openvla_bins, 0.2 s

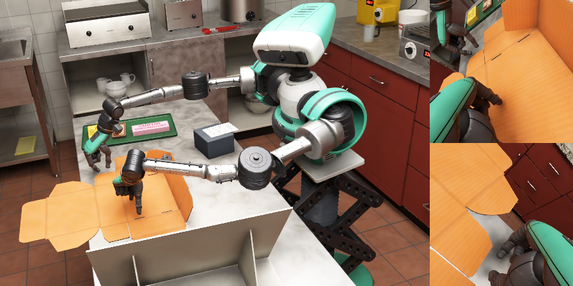R -401 85 1653, 17 82 55, -89 37 -27, 10, tips 15 29 124, 15 64 125, 6 43 75, -10 40 66, -22 39 60. L -248 185 1447, 4 89 46, 46 39 -80, 48, tips 11 -3 125, 14 -88 128, 6 -45 63, -10 -43 56, -22 -42 51. Base. Camera 842, -6 -88 -47

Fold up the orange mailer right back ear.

128 128 126 128 128 128 29 128 128 128 128 128 128 128 128 128 128 128 128 128 128 128 128 128 128 128 128 128 88 128 128 128 128 128 128 128 128 128 128 128 128 128 128 128 128 128 128
